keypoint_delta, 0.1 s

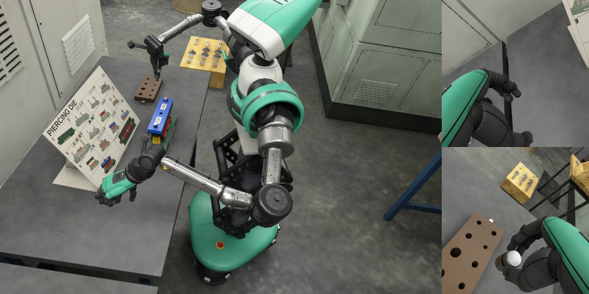R -217 846 1330, 0 100 1, 7 -1 100, 20, tips 16 31 124, 24 66 125, 7 67 125, -9 40 58, -21 40 52. L -217 804 554, 0 100 1, 99 0 15, 54, tips 15 -12 124, 24 -81 126, 6 -82 126, -10 -40 66, -21 -39 59. Base. Camera 1849, 8 70 71, 99 -11 0

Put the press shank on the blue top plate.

R510488453506499513496500484t501518494i499491498m500492497r500501499l500500499 L500500500505500500496500499t500501500i500500500m500500500r500500500l500500500 B500500500
